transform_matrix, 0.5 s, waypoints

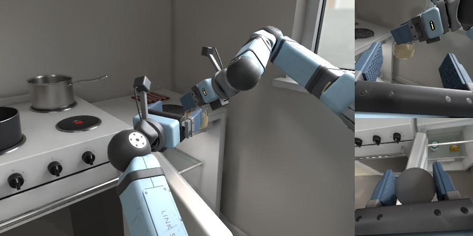R 491 -341 1066, 65 -53 -55, -64 -77 0, 58. L 526 -202 1075, -42 -90 11, -91 42 0, 94. Camera 476 389 1285, 8 -93 -35, -100 -9 1
right matrix: 0.421 -0.637 0.646 0.491 -0.347 -0.771 -0.534 -0.341 0.838 0.001 -0.545 1.066; gripper: 0.058
left matrix: 0.042 -0.908 -0.417 0.526 0.099 0.419 -0.903 -0.202 0.994 -0.004 0.107 1.075; gripper: 0.094

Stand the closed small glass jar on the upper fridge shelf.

right matrix: 0.317 -0.815 0.485 0.493 -0.445 -0.579 -0.683 -0.448 0.838 0.001 -0.546 1.012; gripper: 0.048
left matrix: 0.043 -0.908 -0.418 0.529 0.102 0.420 -0.902 -0.196 0.994 -0.004 0.110 1.085
